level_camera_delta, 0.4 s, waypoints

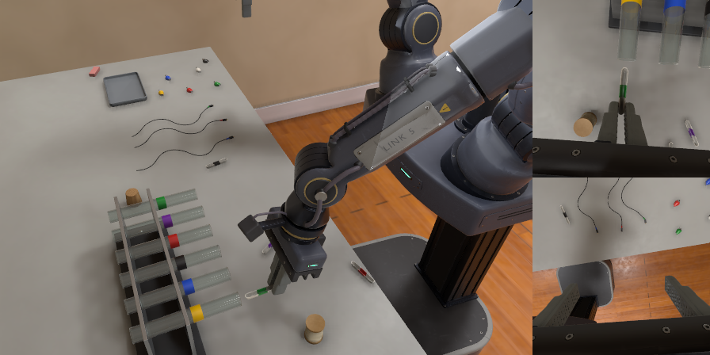R -60 370 1034, 0 100 0, -30 0 95, 110. L 21 597 413, -24 97 -10, -38 0 93, 8. Camera 696, 0 66 75, 100 -1 0

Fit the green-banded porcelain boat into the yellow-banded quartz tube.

R500500500500500500500 L491500497500500500497
